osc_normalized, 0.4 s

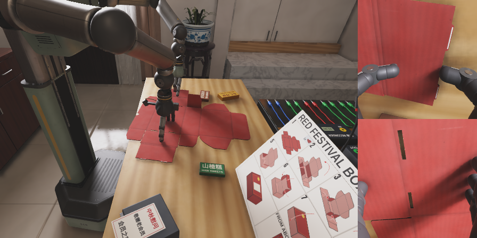R 467 -103 17, 0 1 -100, 1 100 1, 126, tips 0 -75 144, 23 72 146, 0 72 146, -23 72 146. L 460 252 17, 0 -17 -99, 1 99 -17, 45, tips 0 35 130, 23 -103 129, 0 -28 130, -23 -103 129. Base. Camera 618 -817 586, -10 81 -58, 99 15 3

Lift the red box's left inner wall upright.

[0.000, 0.000, 0.000, 0.000, 0.000, 0.000, -0.80, 0.000, 0.011, 0.001, 0.000, 0.000, 0.000, 0.000, 0.000, 0.000, 0.000, 0.000, 0.000, 0.004, -0.009, 0.039, 0.000, 0.000, 0.000, 0.52, 0.000, -0.021, -0.009, 0.000, 0.000, 0.000, 0.000, 0.000, 0.000, 0.000, 0.000, 0.000, 0.000, 0.000, 0.000]
